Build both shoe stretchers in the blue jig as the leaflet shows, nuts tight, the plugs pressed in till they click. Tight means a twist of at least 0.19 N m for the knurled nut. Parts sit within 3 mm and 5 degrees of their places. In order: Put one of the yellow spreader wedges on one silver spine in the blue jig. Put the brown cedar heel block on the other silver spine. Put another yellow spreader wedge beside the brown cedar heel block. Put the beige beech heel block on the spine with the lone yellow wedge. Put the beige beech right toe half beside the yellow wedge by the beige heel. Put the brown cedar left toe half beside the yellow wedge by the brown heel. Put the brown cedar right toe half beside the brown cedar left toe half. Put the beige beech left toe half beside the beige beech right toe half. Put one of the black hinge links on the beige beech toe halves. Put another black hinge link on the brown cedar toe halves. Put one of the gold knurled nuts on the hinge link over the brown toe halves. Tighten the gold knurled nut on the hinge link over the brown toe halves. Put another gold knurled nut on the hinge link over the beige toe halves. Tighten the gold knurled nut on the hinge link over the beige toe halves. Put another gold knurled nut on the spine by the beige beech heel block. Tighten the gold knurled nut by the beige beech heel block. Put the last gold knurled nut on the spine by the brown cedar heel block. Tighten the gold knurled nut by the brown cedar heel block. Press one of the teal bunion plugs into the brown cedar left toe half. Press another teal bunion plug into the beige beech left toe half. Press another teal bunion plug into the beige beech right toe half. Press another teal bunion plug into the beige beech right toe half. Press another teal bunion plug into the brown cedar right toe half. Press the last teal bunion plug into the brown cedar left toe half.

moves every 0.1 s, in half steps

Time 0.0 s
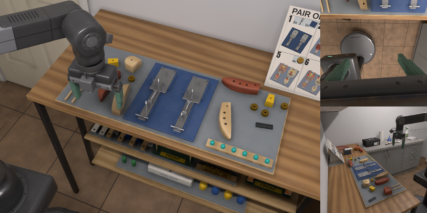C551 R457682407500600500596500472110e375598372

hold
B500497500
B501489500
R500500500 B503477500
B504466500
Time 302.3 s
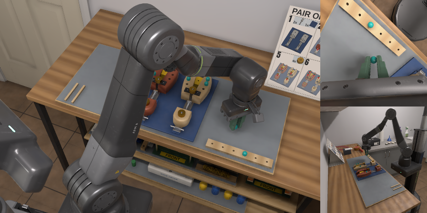C551 R556727421500600500408500461013e492610389

R426480592
R426482592
R426484592
R426484592
R426488592
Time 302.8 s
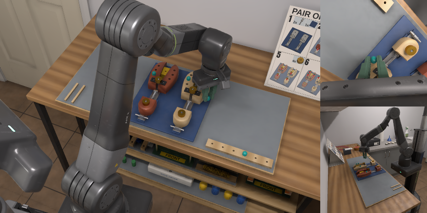C551 R536722447500600499408500461013e481609397

R426492592
R427496593501502501500
R427500590
R431504583
R439510574
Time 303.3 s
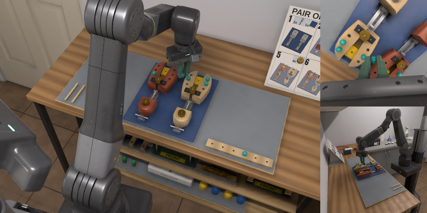C551 R516722472500600499407500462013e474612408

R456512555
R473512533
R488506513
hold
hold
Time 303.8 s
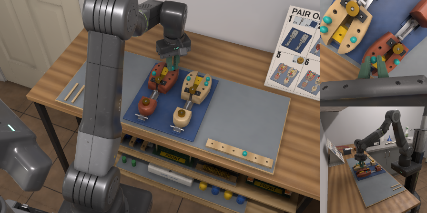C551 R510724481500600500407500462013e472615414

R500498497
hold
R500498497
R501498496
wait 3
R499508499
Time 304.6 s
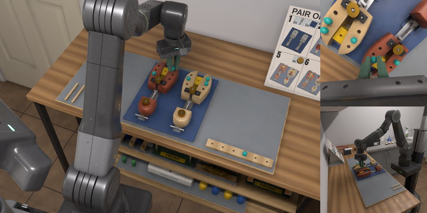C551 R510724481500600500407500462013e472615413

R499518499
R499522499
R500518497
R500514497
R500510497
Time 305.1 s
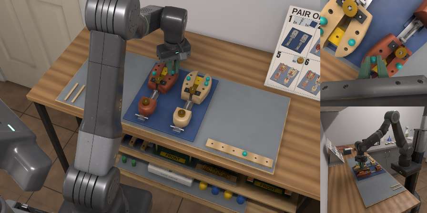C551 R510729481500600500407500462013e472616416

R499510499
R499510499
R499512499
R500516497
R500518497
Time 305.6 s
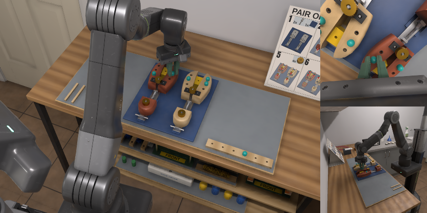C551 R510731481500600500407500462013e473617417

R500518497
R499516499
hold
hold
R500510497
R500506497
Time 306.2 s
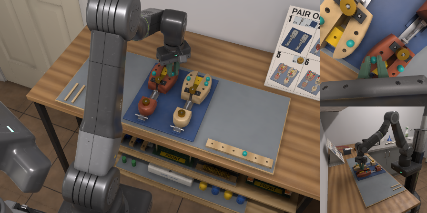C551 R510732481500600500407500462013e473617417

R500500497
R499498499
R499496499
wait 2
R500496497500500500510
R500496497500500500508
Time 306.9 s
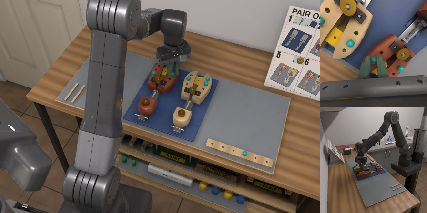C551 R510732481500600500407500462014e473617417

hold
hold
hold
R499500499
hold
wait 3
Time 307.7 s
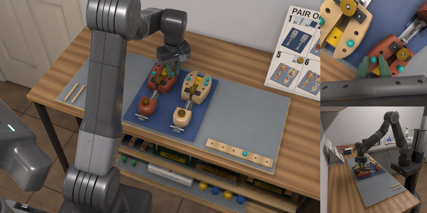C551 R510731481500600500407500462021e473617417

R499482499
R504466493501500499511
R522460466
R543466437
R556478419
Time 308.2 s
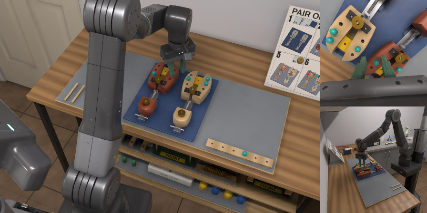C551 R515724474500600500407500462032e473613409

R562490410
R563498409
R563500409
R561502407
R561504407
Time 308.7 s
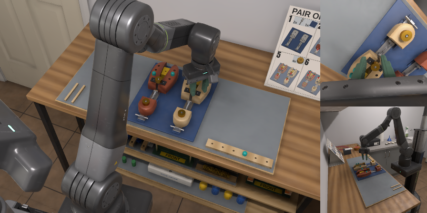C551 R532723449500600501407500462032e480608397

R563506409
R563508409
R563510409
R561512407
R561514407
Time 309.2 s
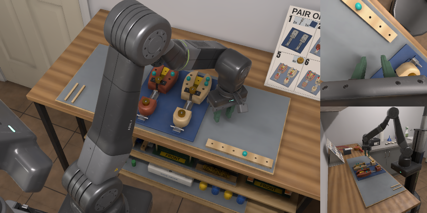C551 R550726423500600501407500462032e488608388

R562516410499498499500
R556518419
R549518431499500499500
R534514450
R521510468
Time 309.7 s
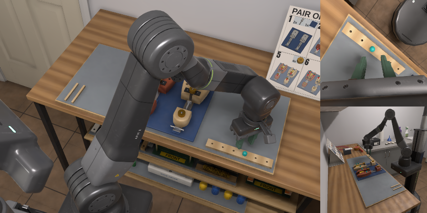C551 R565731403500600500408500462032e498611383

R508506485
hold
R497498500
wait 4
R497500500
hold
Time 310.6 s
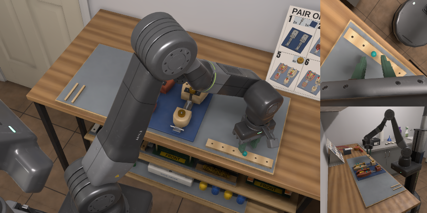C551 R566732401500600500408500462032e499611383

hold
R497498500
hold
R497510500
R499530499
R499540499
R497536500
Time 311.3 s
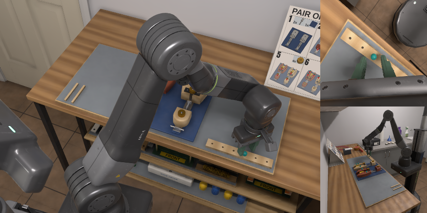C551 R566738401500600500408500462032e503613385

R497524500
hold
hold
R499498499500500500467
hold
hold
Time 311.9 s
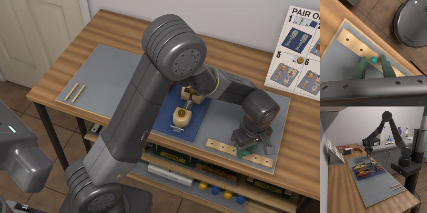C551 R566741401500600500408500462032e504614386

hold
hold
hold
hold
hold
R496482502
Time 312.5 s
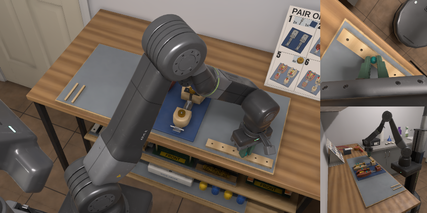C551 R566741401500600500408500462013e504614386

R492462506
R471452533
R450454562
R438460581
R433468587
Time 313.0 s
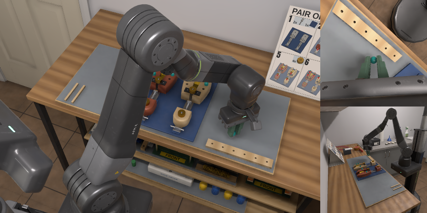C551 R555729416501600500408500462013e493609387

R431474589
R428476589
R428478589
R430482590
R430484590
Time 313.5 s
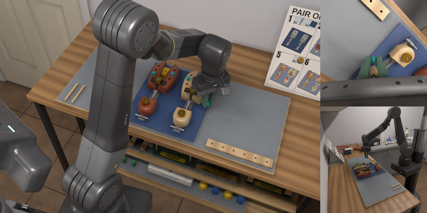C551 R536723441501600499408500462013e481607393

R429486592
R429488592
R430490590
R430492590
R430494590
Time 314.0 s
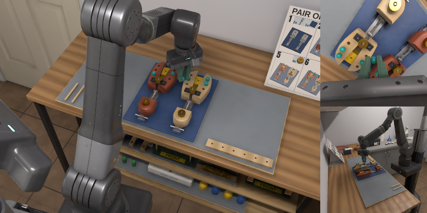C551 R516721467500600499408500462013e473610403

R430498590
R431502589
R435510581
R443514573
R459514552
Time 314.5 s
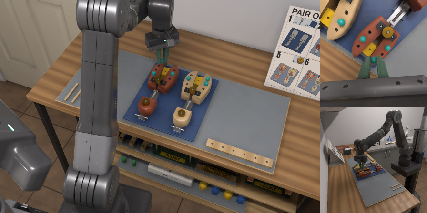C551 R499723490500600499408500461013e467616416

R475512531
R489506512
R496500502
hold
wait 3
R503498497
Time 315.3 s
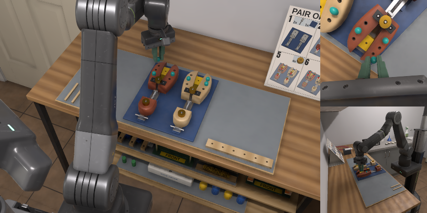C551 R497724493500600500408500462013e466618419

hold
hold
R500500497
hold
hold
R500508497
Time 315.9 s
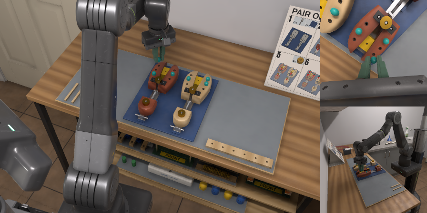C551 R497725493500600500408500462013e466618419

R500516497
R500520497
R499518499
R499514499
R500510497
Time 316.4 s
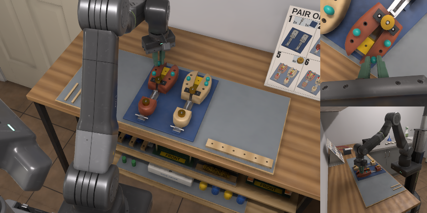C551 R497730493500600500408500462013e467620422

R500508497
R500510497
R500514497
R500518497
R500518497
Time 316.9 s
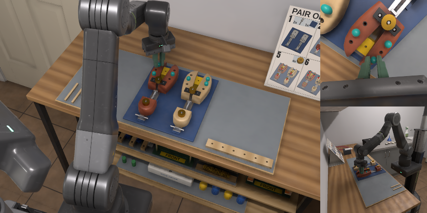C551 R497732493500600500408500462014e467620422

R500518497
R500516497
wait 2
R500510497
R500506497
R500500497
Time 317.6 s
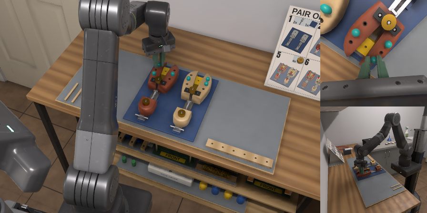C551 R497732493500600500408500462013e467620423

R500498497
R500496497
hold
hold
R500496497500500500510
R500496497500500500508
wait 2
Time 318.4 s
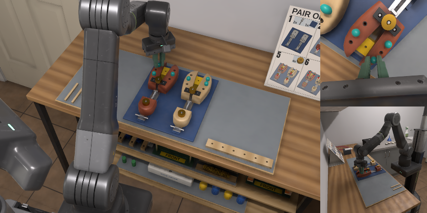C551 R497732493500600500408500462019e467620422

hold
hold
hold
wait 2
R500478497
R498454496500500500538
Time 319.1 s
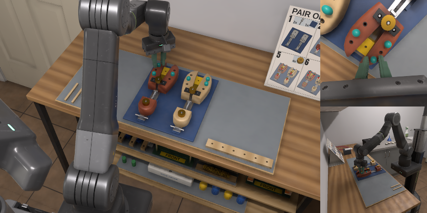C551 R497730493500600500408500462021e467620421

R495422485
R491400474
R486392455
R481400437
R477416423
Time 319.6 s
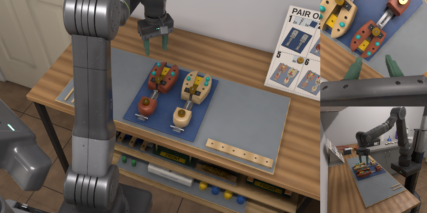C551 R494704483500600500408500462059e463608404

R474434421
R479458436
R488478457
R495492479
hold
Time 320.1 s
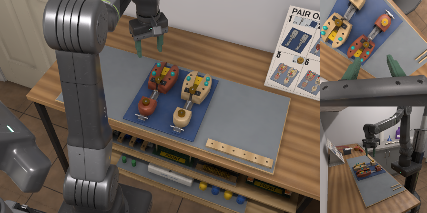C551 R490694469500600500408500462059e459602388

hold
hold
R499498499
hold
R499498499
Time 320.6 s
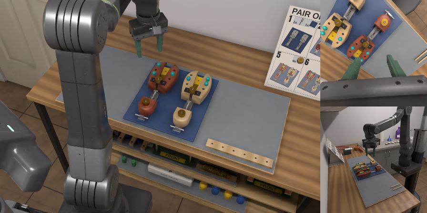C551 R490694469500600500408500462059e459602388

R499498499
hold
hold
hold
hold
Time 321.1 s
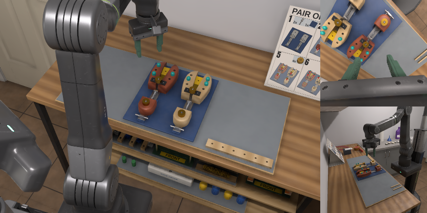C551 R489694469500600500408500462059e459602388

done
